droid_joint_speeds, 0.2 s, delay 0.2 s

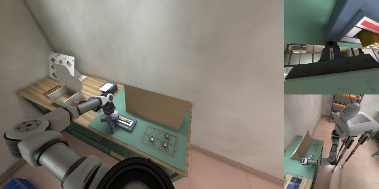R joints -63 95 113 99 69 95 -34, 598 145 851, -57 -2 -82, 4 -100 -1, 13. Torso joints 681. Base. Head -9 43. Camera 252 -12 1478, 72 -11 -68, -15 -99 0

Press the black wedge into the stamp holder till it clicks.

[0.13, 0.23, 0.06, -0.09, -0.13, 0.10, -0.72, 0.95, 0.000, 0.000, 0.000, 0.00, 0.00, 0.00]
